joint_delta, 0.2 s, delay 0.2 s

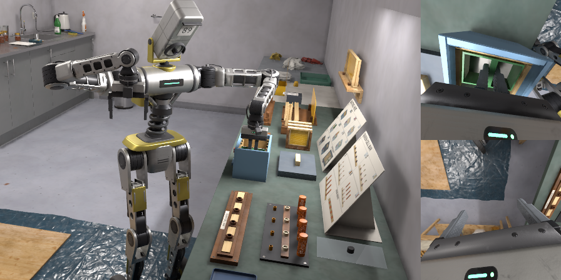R joints 128 71 -100 119 -66 107 -100, 330 -300 328, 0 0 -100, 49 87 0, 110. L joints 93 63 -107 117 -95 77 10, 380 261 103, 0 0 -100, -71 -71 0, 12. Torso joints 484. Base. Camera 1759 -954 810, -77 55 -34, 56 82 6

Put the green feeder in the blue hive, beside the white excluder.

L497498499497496497495512
